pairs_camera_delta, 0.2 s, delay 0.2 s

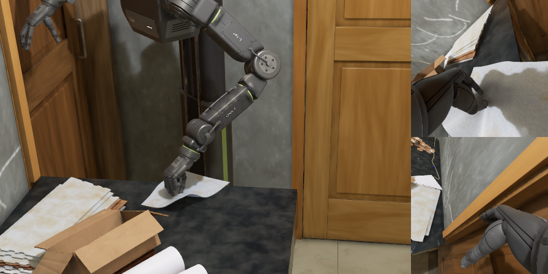R -495 -284 1981, 5 90 44, -82 29 -49, 81, tips 13 -10 103, 18 89 104, 3 90 105, -11 90 102, -24 88 86. L -88 170 2002, 11 94 31, 90 -23 37, 5, tips 12 -26 104, 13 -51 105, 6 -37 57, -8 -35 51, -18 -34 46. Camera 1791, -5 -90 -44

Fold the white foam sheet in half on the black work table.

R: position x=+0 y=+0 z=+0 rotation rx=-0.1 ry=-0.1 rz=+0.0 | L: position x=-67 y=-17 z=+43 rotation rx=+0.0 ry=+0.0 rz=+0.1 grip=+1 thumb thumb_x=+0 thumb_y=+1 thumb_z=+0 index index_x=+0 index_y=-1 index_z=+1 middle middle_x=+0 middle_y=+0 middle_z=+3 ring ring_x=+0 ring_y=+0 ring_z=+2 little little_x=+0 little_y=+1 little_z=+2
